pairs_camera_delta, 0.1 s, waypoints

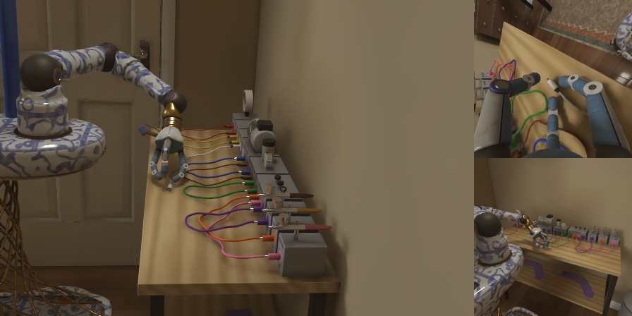R -206 46 1615, -6 86 -50, -3 50 87, 39, tips 0 -32 147, 17 9 146, -28 16 147. Base. Camera 660, 6 -93 -35

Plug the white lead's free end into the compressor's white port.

position x=+8 y=-24 z=+7 rotation rx=+0.8 ry=-10.8 rz=-4.1 grip=+1 thumb thumb_x=+0 thumb_y=+0 thumb_z=+0 index index_x=+0 index_y=+0 index_z=+0 middle middle_x=+0 middle_y=+1 middle_z=+0 | base forward=+0 left=+0 turn_left=+0.0
